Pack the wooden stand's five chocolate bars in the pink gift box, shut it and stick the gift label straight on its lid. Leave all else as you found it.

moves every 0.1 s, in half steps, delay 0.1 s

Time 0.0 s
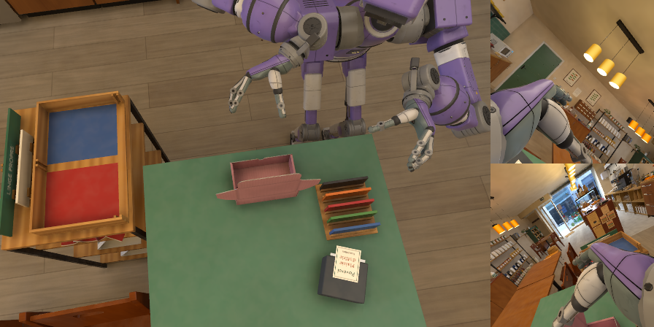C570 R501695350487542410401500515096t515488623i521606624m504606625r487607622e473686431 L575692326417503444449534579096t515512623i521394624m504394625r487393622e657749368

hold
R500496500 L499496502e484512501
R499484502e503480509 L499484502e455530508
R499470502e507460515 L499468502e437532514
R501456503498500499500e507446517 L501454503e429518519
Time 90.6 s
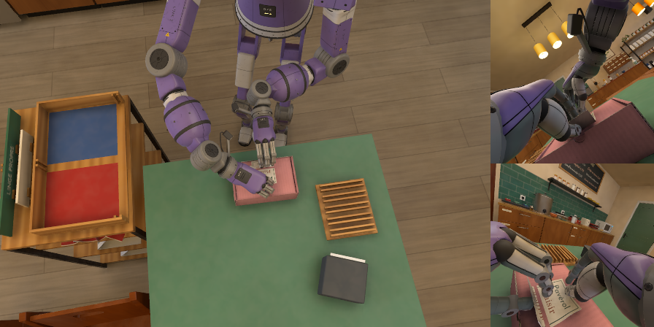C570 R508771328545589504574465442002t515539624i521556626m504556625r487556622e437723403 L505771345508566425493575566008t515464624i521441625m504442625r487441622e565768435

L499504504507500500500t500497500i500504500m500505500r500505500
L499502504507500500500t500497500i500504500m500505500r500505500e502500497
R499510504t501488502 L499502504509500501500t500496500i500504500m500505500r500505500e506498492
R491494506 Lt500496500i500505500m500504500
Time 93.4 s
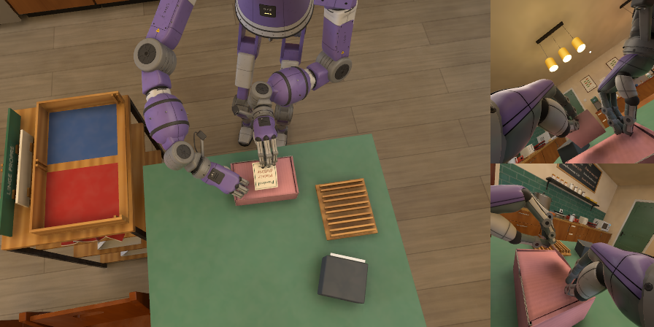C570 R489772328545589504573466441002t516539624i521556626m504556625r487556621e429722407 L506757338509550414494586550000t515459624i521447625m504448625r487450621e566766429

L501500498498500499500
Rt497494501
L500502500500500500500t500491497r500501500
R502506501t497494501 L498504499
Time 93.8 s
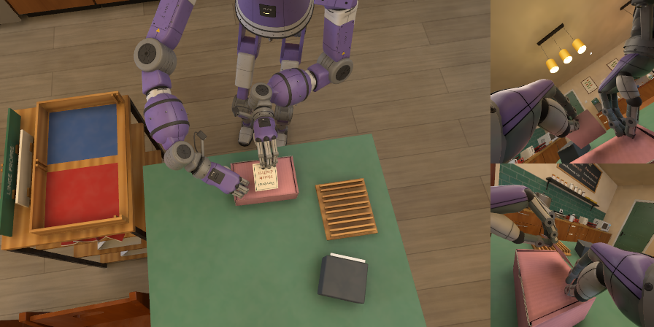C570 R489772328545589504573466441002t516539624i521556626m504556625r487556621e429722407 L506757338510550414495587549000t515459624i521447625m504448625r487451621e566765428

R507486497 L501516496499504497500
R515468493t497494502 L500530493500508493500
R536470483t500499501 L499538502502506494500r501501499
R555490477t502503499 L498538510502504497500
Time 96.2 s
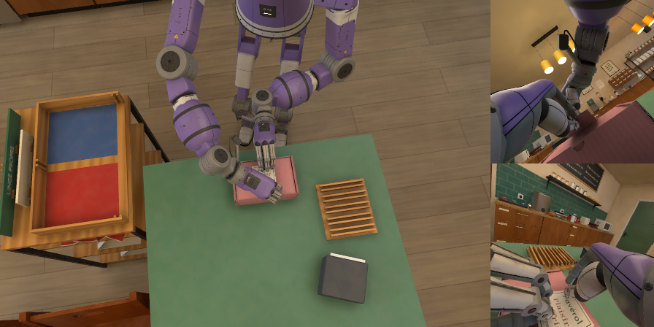C570 R512769325545589504574466441004t515537625i521556626m504556625r487557622e442721400 L505769340508550414500586550000t514459624i521447625m504448625r488451620e569766430

R463512525t500501499 L499500497
R486524510
R502524501
R502520501
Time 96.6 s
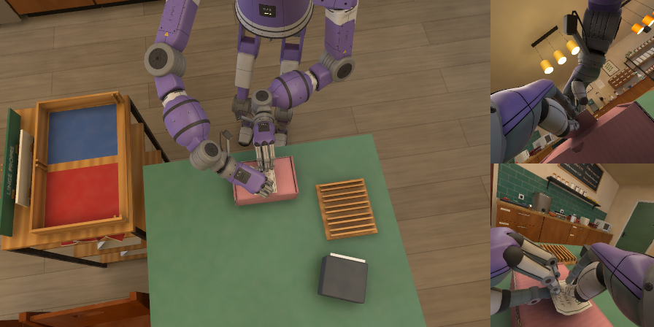C570 R508772328545589504573466441000t515541623i521556626m504556625r487556621e437723403 L505769340508550414500586550000t514459624i521447625m504448625r488451620e569766430

R501518503
Rt499495502
hold
Rt499494502
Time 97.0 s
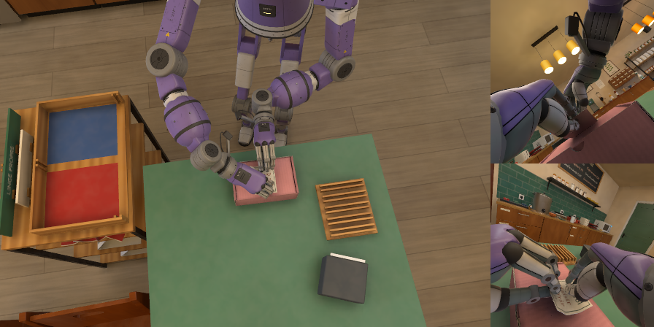C570 R508772328545589503573465442000t516541623i521556626m504556625r488556621e437723403 L505769340508550414500586550000t514459624i521447625m504448625r488451620e569766430

Rt499493502
Rt499492503
Rt499491503 L501498498
Rt499490503 L501496498
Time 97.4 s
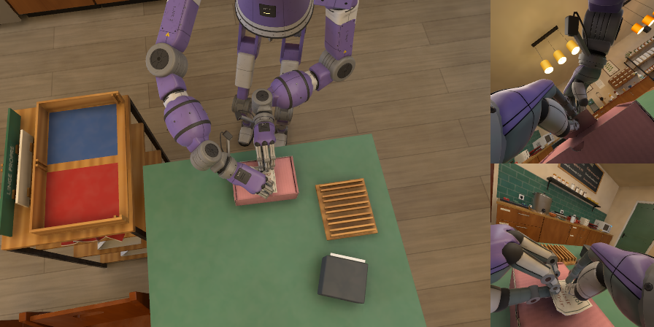C570 R508772328545589503573465442000t516542624i521556626m504556625r488556621e437723403 L505769340508550414500586550000t514459624i521447625m504448625r488451620e569766430

Rt498489502r500500501
Rt498488502
Rt498487502
Rt498487503 Lt499491497r500499500
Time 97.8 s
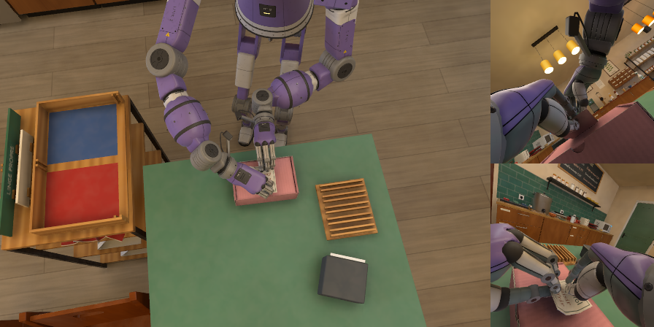C570 R508772328545589503573465442000t516541623i521556626m504556625r488555621e437723403 L505769340508550414500586550000t515459624i521447625m504448625r488451620e569766430

Rt498487503 Lt499496498i500502499m500502499
Rt497487503r499502501 Lt500499500i500501500m500501500r500501500
Rt497486503 Lt500501500i500499500m500499500r500499500
Rt497486503 Lt500501500i500498500m500498500r500498500
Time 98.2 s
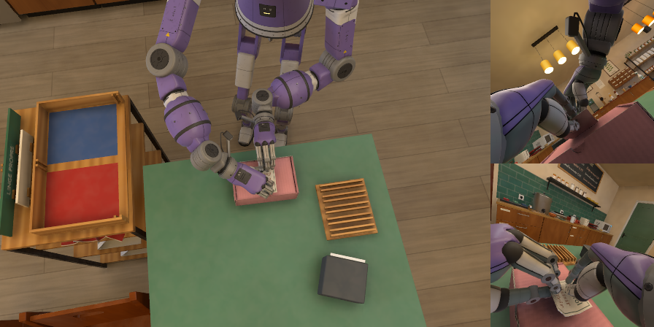C570 R508772328545589503573465442001t516540624i521556626m504556625r488555621e437723403 L505769340508550414500586550000t515460624i521447625m503448625r488451621e569766430

Rt497485503r500503502 Lt500502500i500497500m500497500r500497500
Lt500502499i500496500m500496500r500497500
Rt497484503 Lt500506499i500494500m500492500r500491500
Rr499504502 Lt500507500r500491501
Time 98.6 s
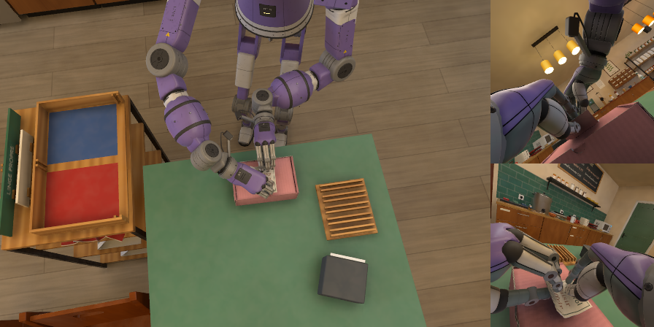C570 R508772328545589503573465442001t516540624i521556626m504556625r488555621e437723403 L505769340508550414500586550005t515464624i521443625m504444625r488448620e569766430

Rt497484503 Lt500506500r499492501
Rt497483503r499505502 Lt499504500i500498500
R498518503t497483503 Lt499503500
Rt497482503 Li500499501r500499500
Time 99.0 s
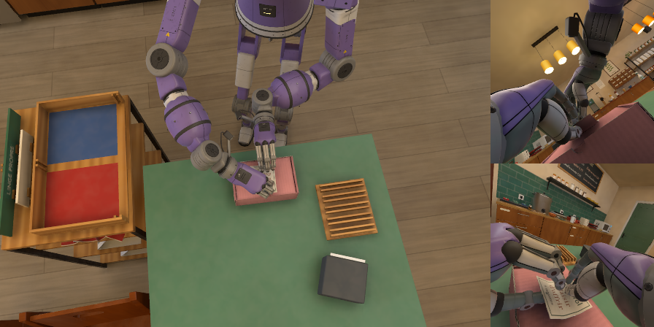C570 R508771328545589503573465442001t515540624i521556626m504556625r487555621e437723403 L505769340508550414500586550017t515471624i521439625m503438625r487438621e569766430

Rr500505502 Lt499500501
Rr500505502
Rt496481503 Lt499499501
Lt499499500
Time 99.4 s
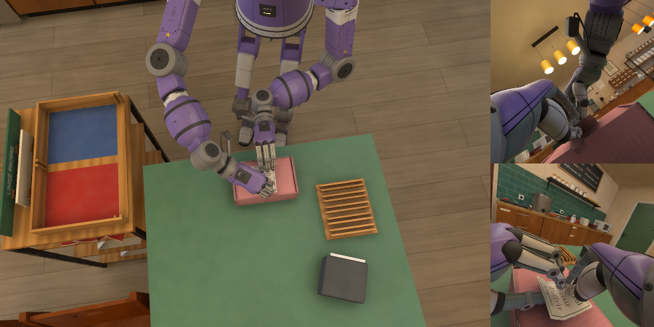C570 R508772328545589503573465442001t516540624i521556626m504556625r488557622e437723403 L505769340508550414500586550018t515471625i521438626m503438625r487438621e569766430

Rt496480503 Lt499498500
Rr499502500 L499502497
hold
Rr499501500
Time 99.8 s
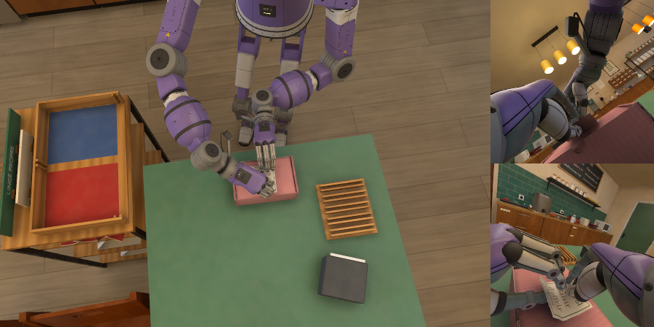C570 R508772328545589503573465442002t515539624i521556626m504556625r487560623e437723403 L505769340508550414500586550016t515469625i521438626m503438625r487438621e569766430

Rr500498499 L500502500t499499499
Rt496480503r501497499
Rr501497499
hold
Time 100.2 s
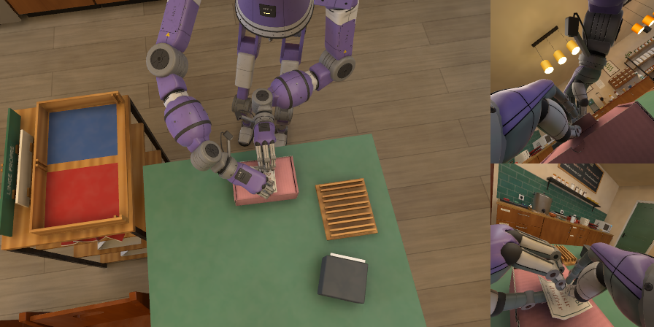C570 R508772328545589503573465442002t515539623i521556626m504556625r487558622e437723403 L505769340508550414500586550015t515468624i521438626m503438625r487438621e569766430

Rt496479504 L499500497513500502500
L499500497529500503500
L499498502537500503500e490502500
L498500506537500503500t499501501
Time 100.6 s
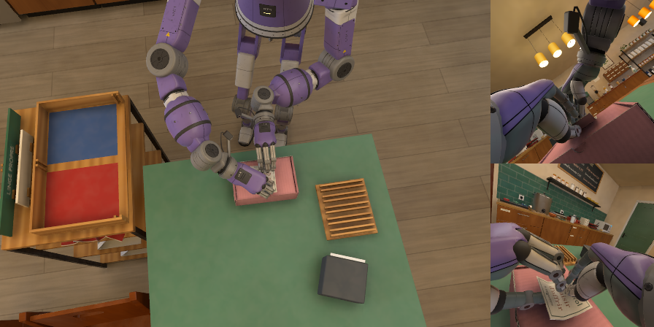C570 R508771328545589503573465442002t515539624i521556626m504556625r488557622e437723403 L505769340507561421499579561015t515468624i521438626m503438625r487438621e568766431

L498498510535500505500
L496498517531500504500
Rt495480502 L495498514520500502500
L496498509t500503500
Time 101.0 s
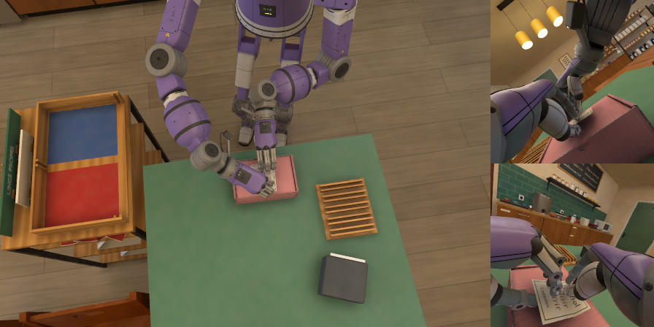C570 R508771328545589504573465441004t518537625i521556626m504556625r488557622e437723403 L505770343505578437497563578014t514466625i521438626m503438625r487438621e565766430

Rt492482501 Lt501501500
Rt492483502
Rt491483502
Rt491484502
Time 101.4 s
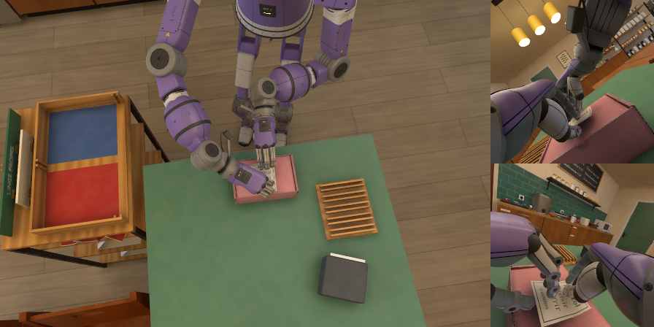C570 R508771328545589504573465441004t518537624i521556626m504556625r488557622e437723403 L505770344505579439497562579016t515469625i521438626m503438625r487438621e564767431

Rt491485502 L500502500
Rt490485502 L498502506
L498500513
Rt490486502 L496500517
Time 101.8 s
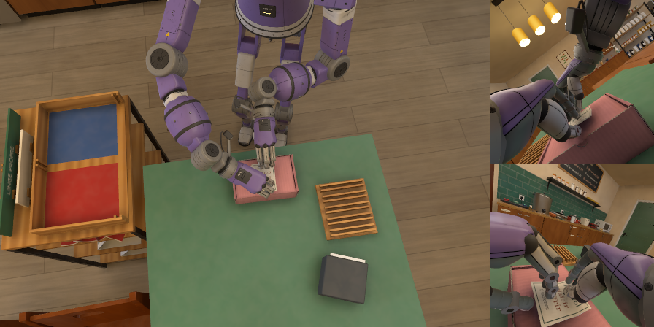C570 R508771328545589504573465441004t517537624i521556626m504556625r488557622e437723403 L505770345505579439497562579016t515468625i521438626m503438625r487438621e565767431

Rt490486502 L496500519497500501500
L496498524494500498500
Rt490486502 L498496520494500498500
Rt490487502
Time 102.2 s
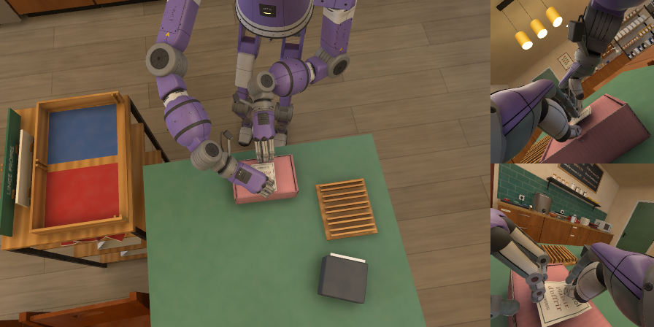C570 R508771328545589504573465441003t516538624i521556626m504556625r488557622e437723403 L504769350506577436497564577016t515468625i521438626m503438625r487438621e565767435

Rt489487502 L499502502
L499502497
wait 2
Rt489487501
L501502496
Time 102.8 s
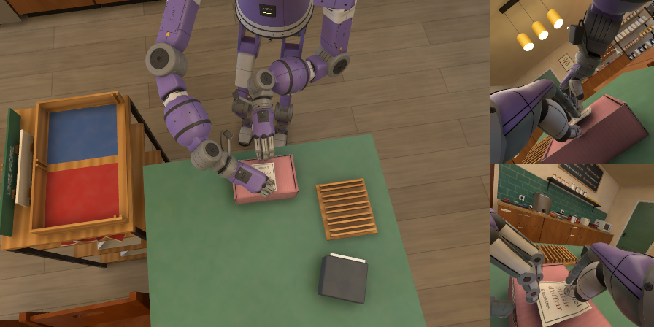C570 R508771328545589504573465441003t516538624i521556626m504556625r488557622e437723403 L504769351506576436497564576016t515468625i521438626m503438625r487438621e565768436

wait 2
Rt489488502
hold
R497516498 L505500496t500502500i500498500m501498500r500498500e509498494
R497502498 L529492496501500503500t500508500i500492500m501492500r500492500e531496497
R500486500t489488501 L559482495500500507500t500513500i500487500m500487500r500487500e555492504
R519486515500500500500 L584474495500500510500t500516500i500484500m500485500r500485500e575486511
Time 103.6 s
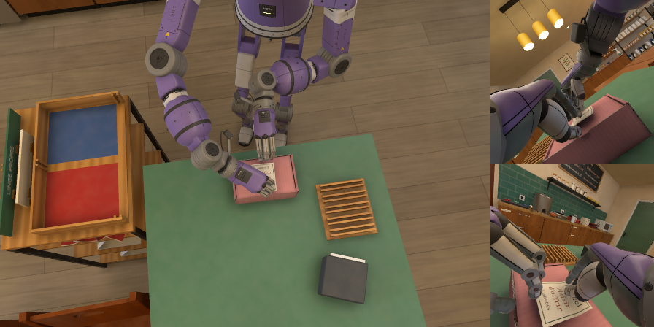C570 R508770328545589504573466441006t511535625i521556626m504556625r488557622e436722403 L508768350505577436496564576025t515473625i521433626m504433625r487433621e571767435

R539496532t497495500 L595468493500500510500t500515500i500485500m500485500r500485500e588478510
R532514527t507507500 L600468486500500510500e593470503
R512526511t509510499 L598470475503502509500
R502524501t509509499 L595472464507502507500
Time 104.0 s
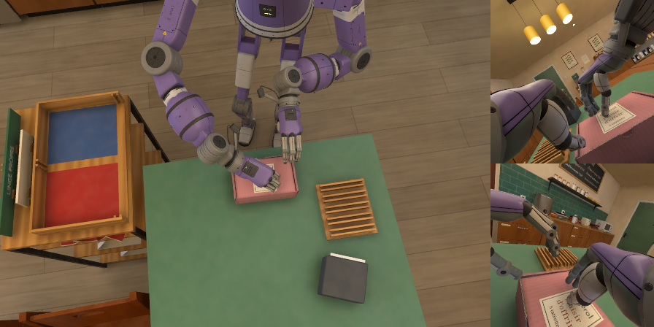C570 R513770333545589504573466441012t506529625i521556626m504556625r488557622e434722404 L525762348499577436492564577057t515489625i521417626m504417625r487417621e585763436

R502516501t506504499 L591474456508502506500
R502498501t504500501 L591474449508502506500e582440479
R500484507t503499501e487484498 L592476447508502506500e582432479
R497482532t500498501e463480508 L589476449508504506500
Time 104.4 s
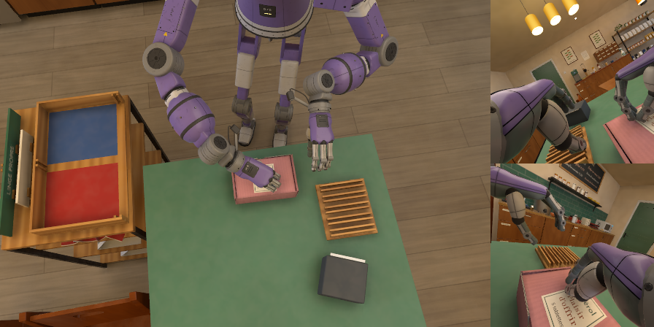C570 R513772333545589504574466442001t516540624i521556626m504556625r488557621e435723404 L544756340494580440491559580060t515490625i521416626m504416625r487415621e603752433

R493498556t498498500e446488521 L584476456508504506500
R493516546 L569478463507502505500
R498528520 L554486472505500503500
R501520503 L529494483
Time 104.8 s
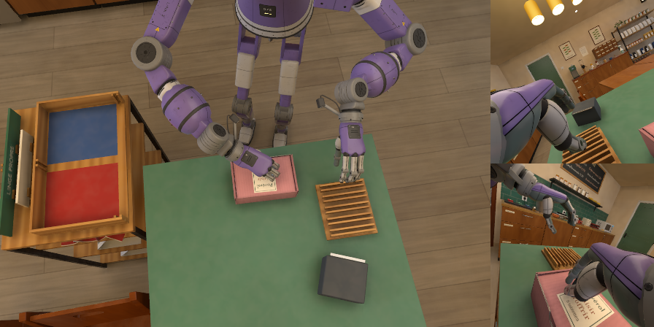C570 R512771341545589504573466441003t515538624i521556626m504556625r488557621e427721407 L562751330489583445491554584060t515490625i521416626m504416625r487415621e618736430

hold
R500496500 L501502498
R496484499
R478482497t499498501
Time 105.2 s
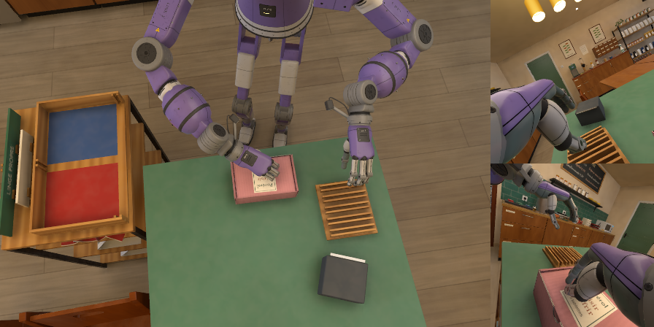C570 R512771341545589504574466442003t515538624i521556626m504556625r488557621e426721407 L565750328489583446490553584060t515490625i521416626m504416625r487415621e619735430

R460492494
R468514497
R485526497t500501500
R500522500 L500502500
